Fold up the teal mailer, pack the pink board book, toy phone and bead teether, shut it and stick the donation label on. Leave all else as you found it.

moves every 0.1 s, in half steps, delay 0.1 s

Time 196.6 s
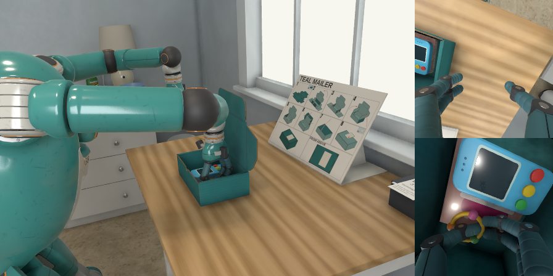C521 R499626488500600500572500570000t500488629i512505630m488505631e492545417 L467591549500600500441500581074t500546645i512455647m488455647e403537587

Rt500503498i500498499m500498498
Rt500500499i500499500m500499500
Rt500498500i500502500m500501500
Rt500497500i500503500m500503500
Rt500497500i500504500m500504500
Rt500493500i500510500m500511500
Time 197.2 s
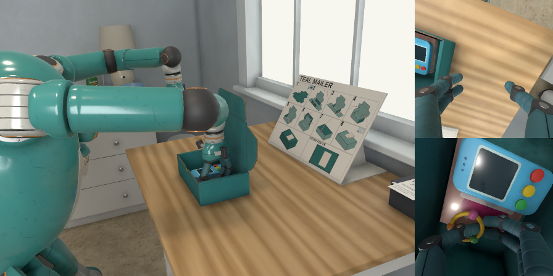C521 R499626488500600500572500570005t500485629i512507630m488507631e492545417 L467591549500600500441500581074t500546645i512455647m488455647e403537587

Ri500511500m500511500
hold
Rt500499500
hold
hold
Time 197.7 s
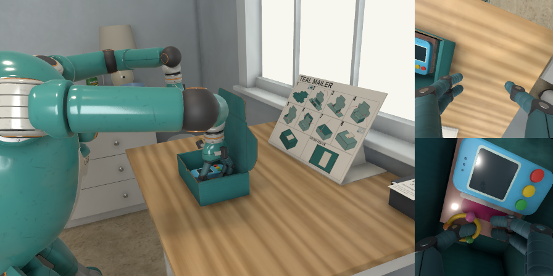C521 R499626488500600500572500570022t500479629i512518630m488518631e492545417 L467591549500600500441500581074t500546645i512455647m488455647e403537587

hold
hold
hold
R499498498
hold
